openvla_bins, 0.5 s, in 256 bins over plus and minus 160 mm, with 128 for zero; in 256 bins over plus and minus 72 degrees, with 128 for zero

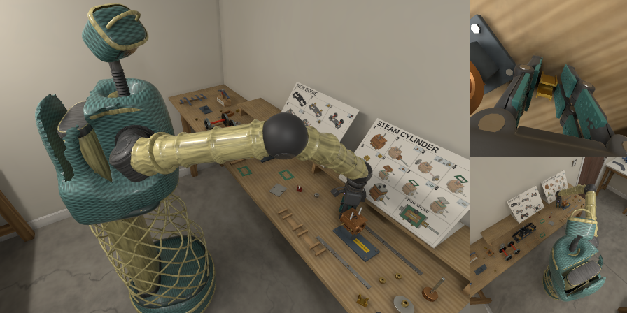R 475 243 1088, 4 81 59, 30 -57 77, 30. Base. Camera 883, -4 -80 -60

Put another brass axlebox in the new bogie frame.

128 128 128 128 128 128 0 128 128 128
